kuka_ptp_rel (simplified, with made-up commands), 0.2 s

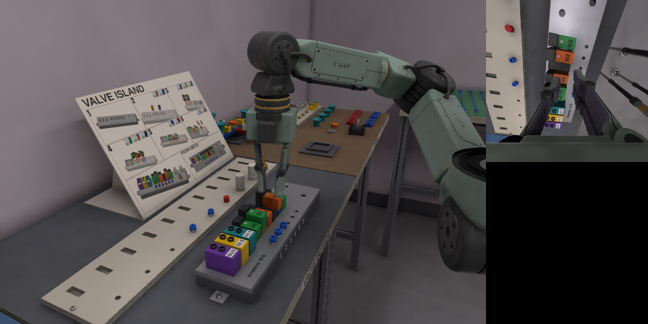R joints 74 110 -63 119 -59 102 133, 580 -51 119, 0 0 -100, -98 -17 0, 22. Torso joints 575. Base. Camera 333 535 425, 43 -82 -38, -89 -46 -2

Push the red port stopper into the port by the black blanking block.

PTP_REL {A1 -2.70, A2 -0.25, A3 -3.66, A4 -7.18, A5 -3.50, A6 0.68, A7 -5.43}
GRIP(26.2)
